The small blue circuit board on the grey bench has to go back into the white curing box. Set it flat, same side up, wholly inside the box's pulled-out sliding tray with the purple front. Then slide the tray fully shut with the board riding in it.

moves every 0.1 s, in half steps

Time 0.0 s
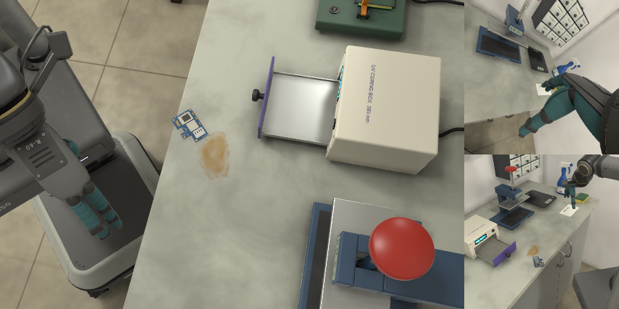C569 R452617281500600500555500416081t513490603i518589604m503590605e364572336

R499500497
Rm500499500
Ri498500500m500484499
Ri496500500m500463488
Ri496500500m501453468
Ri497500500m502464463
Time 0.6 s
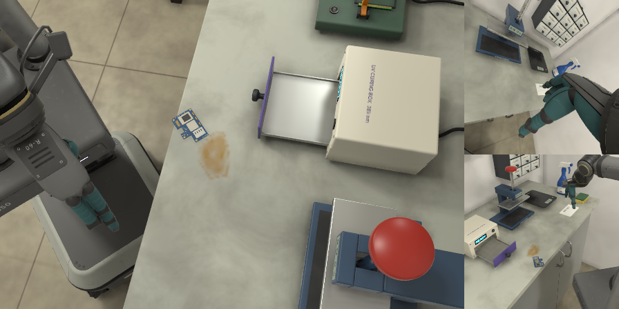C569 R452617281500600500555500416065t513490603i514589604m504545585e364572336

Rm501484473
Rm501496488
Rm500499494
Rm500500496
R501504503500496500500t500506501i500495501m500500497
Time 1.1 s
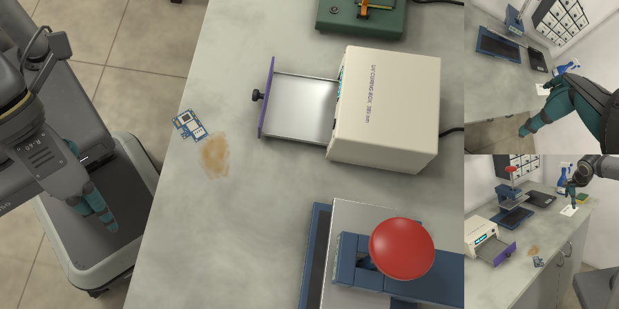C569 R452617281500600500555500416061t513489603i513589604m505536564e364572336

R504510510500488500500t500509500i500490498
R507520520502476501500t500512495i500487493
R510528528501468503500t500513488i500487487
R513534531501462503500t501512491i500492495
R515534534501460503500t501514498i501488499m500500498
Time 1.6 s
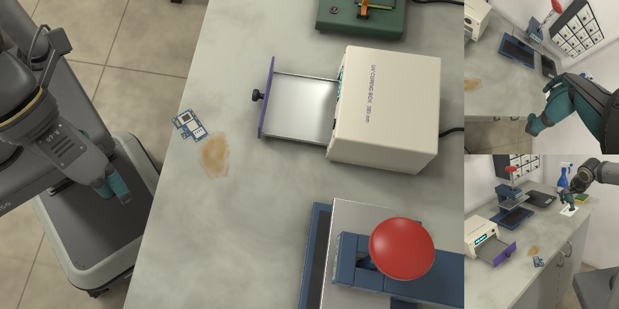C569 R454623288498600500573501431032t513509595i513570596m505537562e362572335

R514534536502458501500t500500497i500499497m501500500
R514534536502458501500t499501498i500499498m501500500
R514536536501460503500t500510496i501491497m500500499
R514536536501460503500t499498497i499503498m499500501
R514536536501460503500t500503499i500497497m499500500
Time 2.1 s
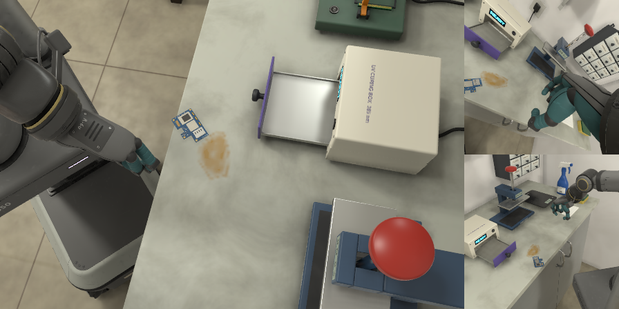C569 R457631296497600500590503457020t513516592i514562593m505537561e361572331

R512536535502458501500t500493499i499508499m500500501
R512536535502458501500t500495499
R514536536502460501500
R514534536501460503500
R514534536501460503500i500500499
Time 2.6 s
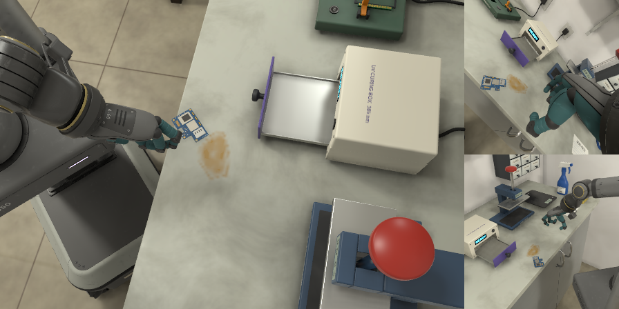C569 R461640306495600499600505493032t513509591i513570592m505537562e363571326

R514536536501458503500
R514536536502458501500
R514536536502460501500
R514534536501460503500
R513536537501460503500
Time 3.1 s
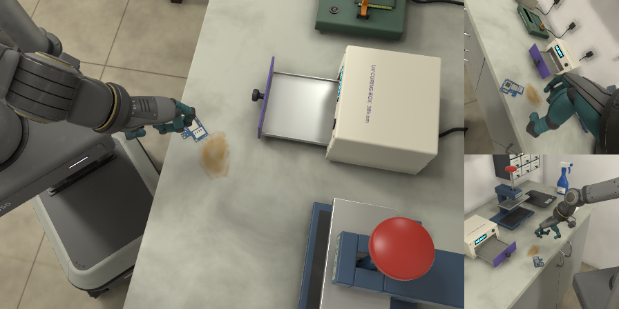C569 R464649315494600497596507527032t513509591i513569591m505537562e371570322

R513540542501458503500
R516542545502462501500
R519544550500466500500
R517542550500474500500
R516538545500484500500
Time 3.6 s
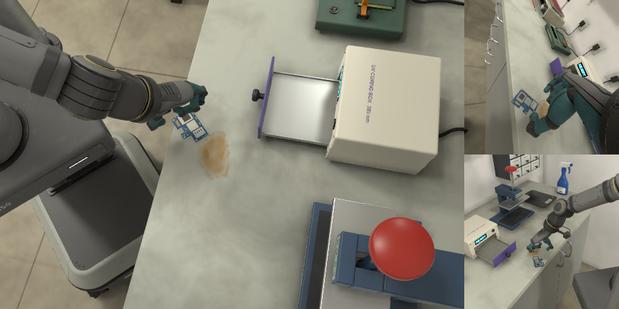C569 R468658325493600495586508551032t513509591i513569591m505537562e383570323

R512526530
R505512515
hold
hold
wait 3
R500498496
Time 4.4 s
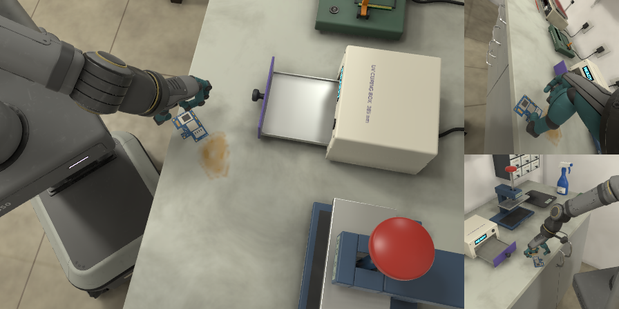C569 R469662330494600496584508553032t513509591i513569591m505537562e386571323

hold
hold
hold
R499520502502498501500
R500540504
R500552504
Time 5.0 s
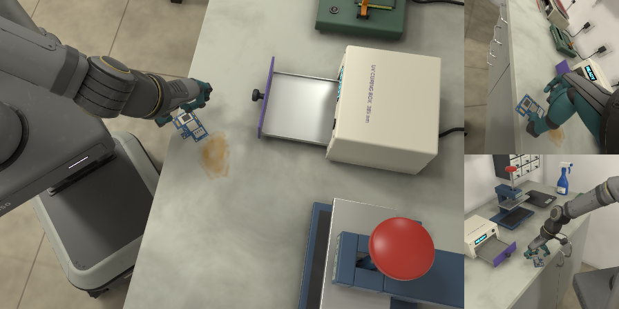C569 R469665330493600496584508554032t513509591i513569591m505537562e389571323

R499548502
R498538499
R499528497
R499516497
hold
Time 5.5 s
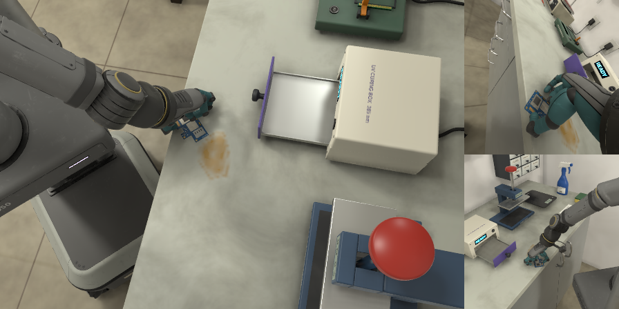C569 R470673330494600496584507554031t513509591i513569590m505537562e395573324

Ri500501502
hold
Ri500502502
Rt500505500i500496502
Ri500496501
R498506499i500495501
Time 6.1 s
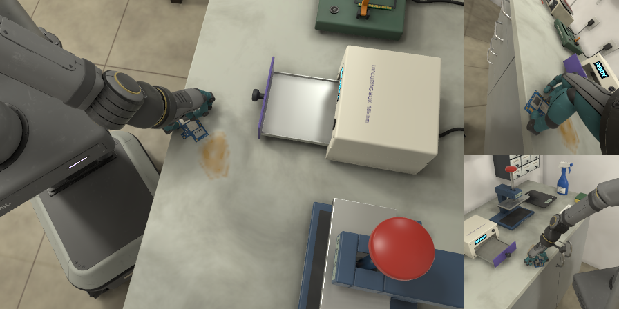C569 R470673330494600497584507554027t513512591i513567591m505537562e394573324

Rt501504500i501495501
hold
Rt501503499i501496501
Ri500496501
Rt500502500i500496501
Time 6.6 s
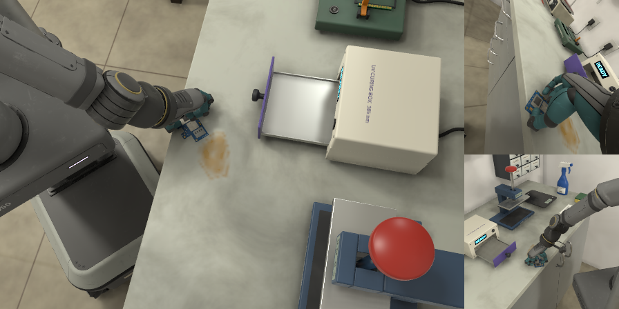C569 R470674331494600496584507554019t514517590i514561590m505537562e395573324

R497504497t500502500i500496501
R497504497500498500500t500502500i500496501
Rt500503500i500496501
Rt501504500i500501501
hold
Rt501504500
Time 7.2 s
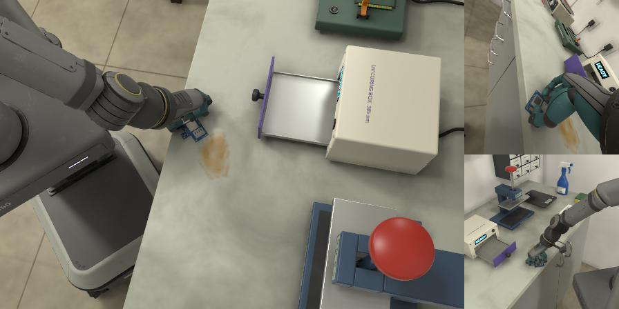C569 R470674330494600497584507555013t514521590i514557590m505537562e395573324

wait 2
Rt499500500i500499501
Rt500502499i500496500m500500498
Rt500504498i500495499m500500497
hold
Rt501506498i501495499m500500497
hold
Rm500500497
hold
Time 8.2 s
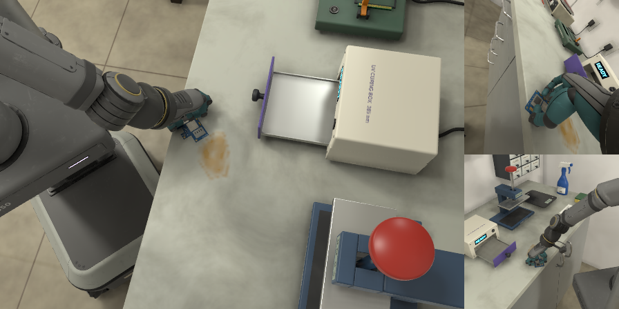C569 R470674330494600497584507555013t514522590i515557590m505537557e395573324

hold
Rm500500498
hold
hold
Rm500501498
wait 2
R497494497
R497486497499500502500
R501476498
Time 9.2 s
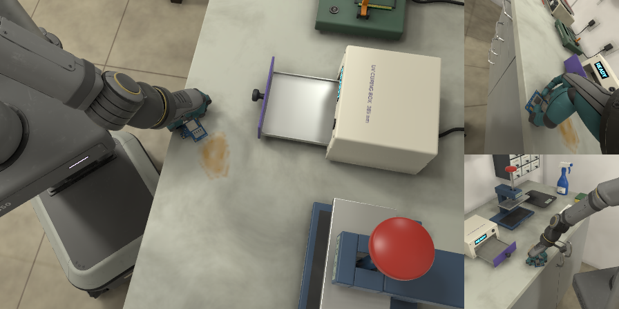C569 R469673330494600496583507555013t515522590i515557591m505538553e394572324

R504470500500502500500
R513456501500504500500
R521442502500506500500
R532430502500508500500
R543426504500510500500
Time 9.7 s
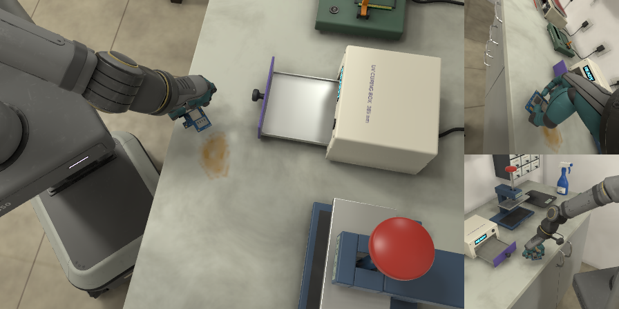C569 R472663331493600496585507552013t515522590i515557591m505538553e390571324

R560436507500512500500
R576452509500512500500t500506499i501494498
R593474511500512500500
R603488513500512500500e578530525
R607498512501514498500e584538527
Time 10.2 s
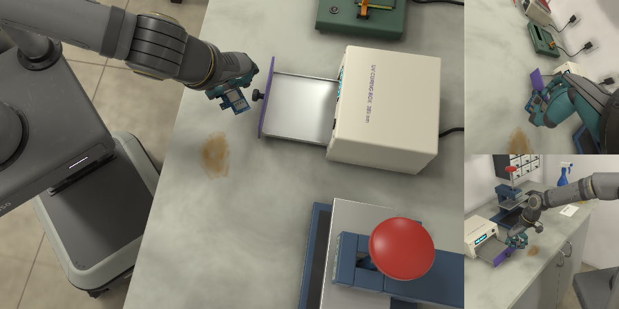C569 R492652333492600497590508543013t514522591i515557591m505538553e401575327

R604500514501512498500e582544526
R597500511501512498500
R588502511501510498500
R572510509501508498500
R553520506501506498500
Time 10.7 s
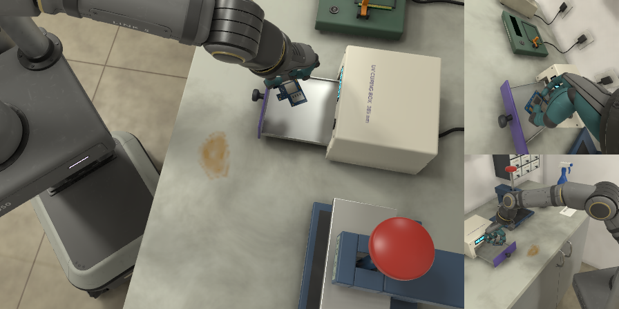C569 R515652337492600498594509534013t514522591i515557591m505538553e419586331

R533530503
R517532500501502498500
R507522498
R501510498
R499502497499500497500
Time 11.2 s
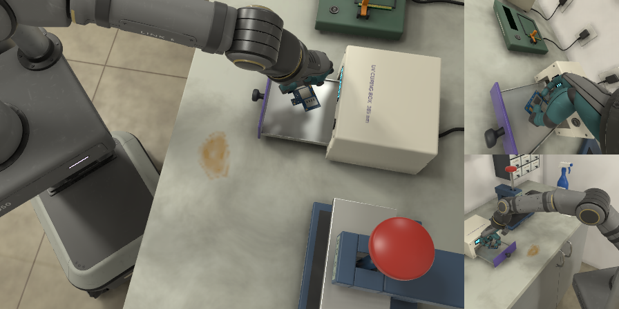C569 R520658337492600498594508533013t514522591i515557591m505538553e423591332

hold
hold
hold
R496518499500502500500
R496538499
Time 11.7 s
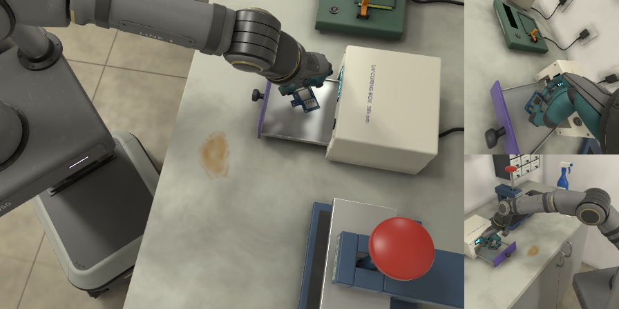C569 R519660337493600498594508532013t514522591i515557591m505538553e423591332

R496546499
R499542497
R499534497
R498526499
R498514499
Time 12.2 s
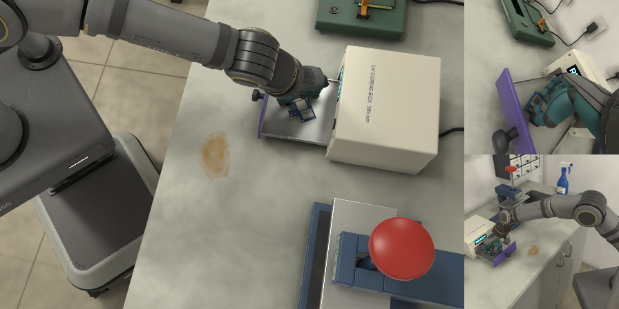C569 R519669337493600498595508532013t514522591i515557591m505538553e425593332

hold
hold
hold
Rt500503499i500497499
Rt501500500i500499500
Rt500499500i500501500
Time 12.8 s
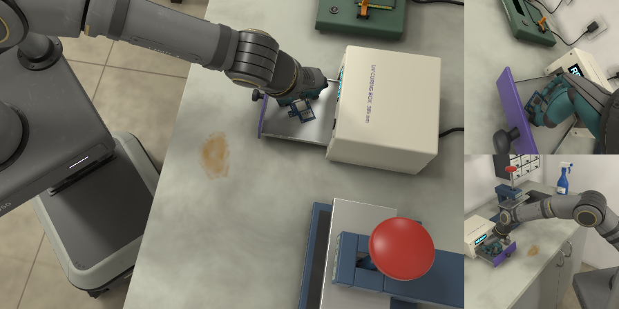C569 R519669337493600498595508532013t515522591i515557591m505538553e425593332

Rt500498500i500502500
Rt499497500i500503500
Rt499495500i499504500m500499504
Rm500500505
Rm500500505
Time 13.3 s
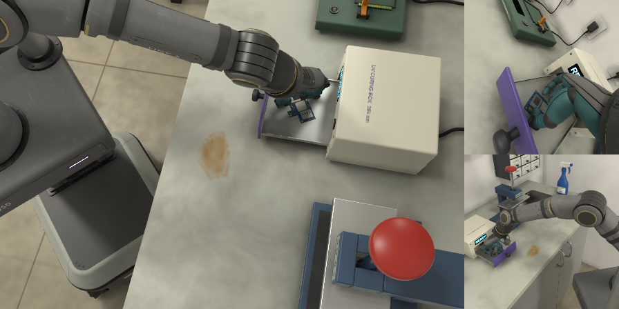C569 R519669337493600498595507532020t514517591i514561591m505537557e425593332

Ri500502500m500500503
Rm500499502
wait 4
R499494497i499501501
R499486497
R499472497i500500501m500500501
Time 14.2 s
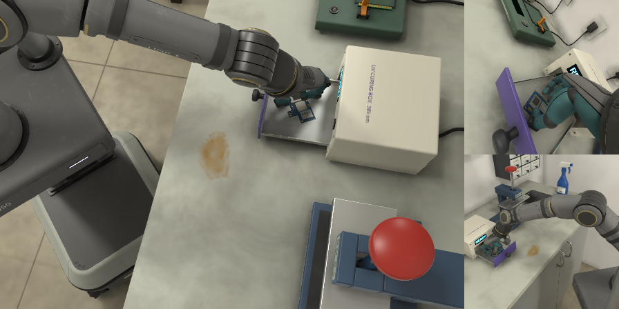C569 R519669337493600498595508532021t514516591i513563592m505536560e425593331

R498458499i500499500m500500502
R498450499
R500448500
R498462499m500500501
R499478497
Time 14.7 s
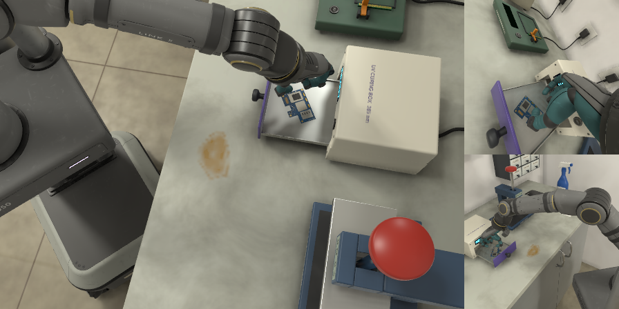C569 R519659337493600497595507532021t514516591i514563592m505536561e423590332

R499492497
hold
hold
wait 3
Re500498483
Re501498470
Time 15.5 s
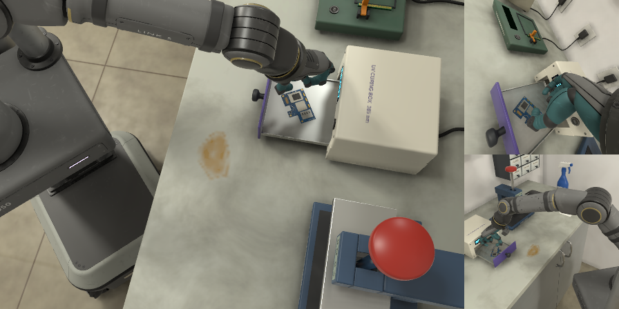C569 R519658337493600497595508532021t514516591i514562592m505536562e423590331

Re501498466
R496496499500502500500t500497500i500502500e498496471
R481482503501504498500t499492501i499508501
R462472509501510496500t499487506i499513507
R445472515502520490500t499486511i499514511
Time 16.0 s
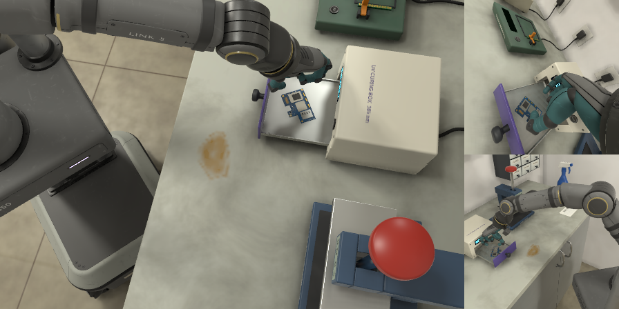C569 R516655338494600498596506529031t513509593i513570594m505536562e419586326

R435484517501530486500t500491509
R432494518500534483500
R434498521500536483500t500498501i501501501
R434498521500536483500
R434500521502538484500
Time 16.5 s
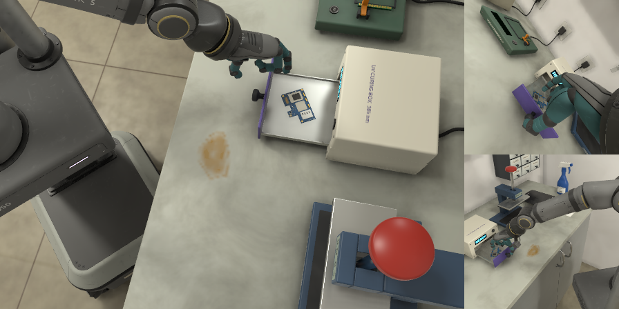C569 R501653343507600498600493502046t513500602i513580603m505536562e401575333

R436510520502536484500e440486538
R444522516501532486500e452494539
R466538510500522489500e479506548
R488548504500512494500
R510542497
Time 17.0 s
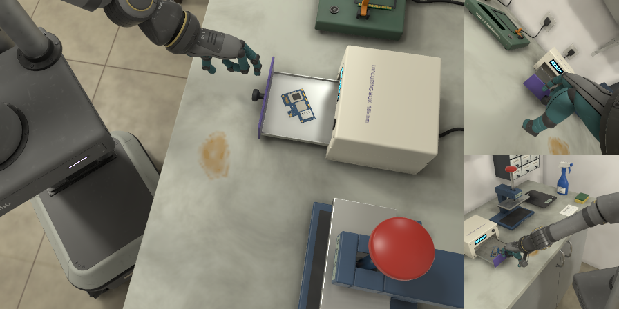C569 R491659347517599497597483481046t513499602i513580603m505536562e392575344

R524524493499502497500
R537510489500500496500
R546504486498500493500
R557502486498500493500
R567502484499500491500
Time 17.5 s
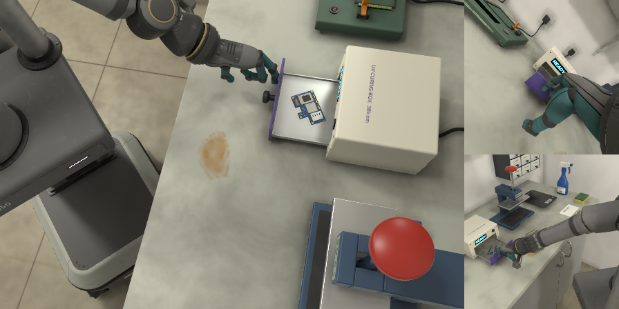C569 R500664345521598496596479480046t513499602i513579603m505536562e399580350

R574500482500500489500
R574502482498500488500i499501500
R569500482497500490500
R562502484497500490500
R548500487
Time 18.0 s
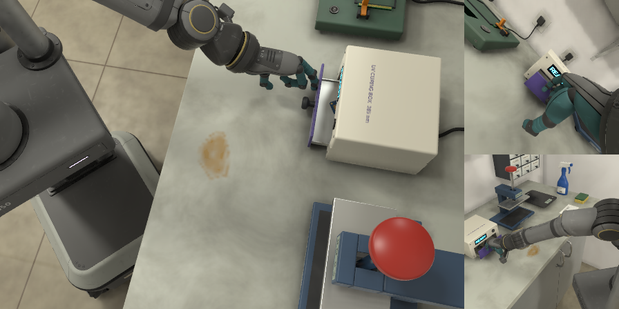C569 R516664342527596495594472480046t513499602i512579603m505536562e411587351

R534500490500500496500
R524498493i500502499
R520498493501500496500
R513498494
hold
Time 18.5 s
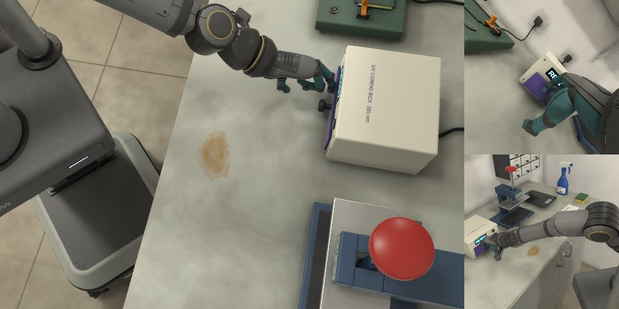C569 R523664340530595494593469480045t513499602i512577603m505536562e416590351

R503500497500500500500i501506500
Ri501507499
Ri501509499
R489496500t501495503i501515500
R467488506t502491502i502518499
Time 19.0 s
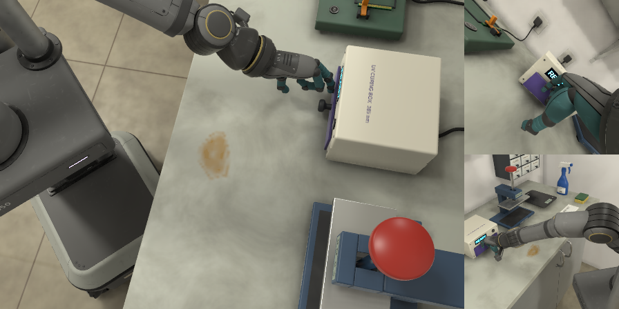C569 R522664340531595494593469480050t513496604i513580605m505536562e415590351

R449468510t500492500i502517496
R437442512i501512495
R441430509i499500500
R452436507i499497501
R470456501i499497501
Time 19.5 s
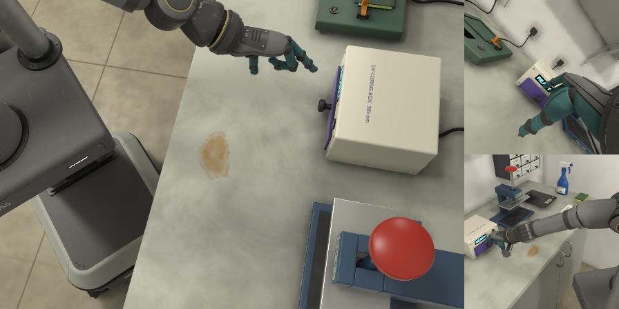C569 R510651343531595494593468480061t513490603i513590603m505536562e402580349

R485478500
hold
hold
hold
hold
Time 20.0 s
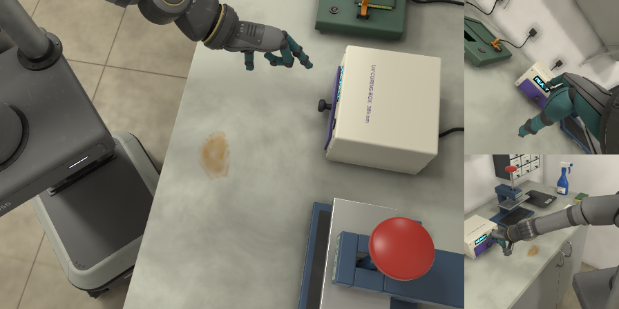C569 R509650343531595494593469480060t513490603i513589604m505536562e399579347

hold
hold
hold
hold
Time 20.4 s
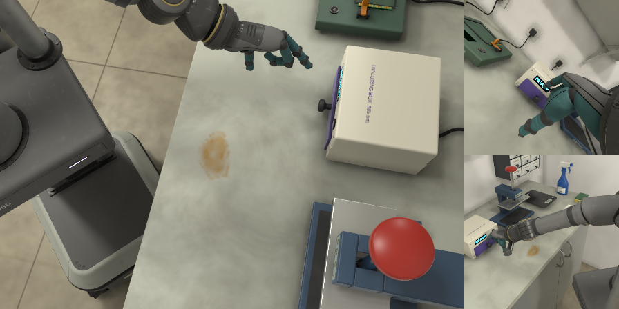C569 R509650343530595494593469480060t513490603i513589604m505536562e399579347

hold
hold
hold
hold
hold
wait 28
done
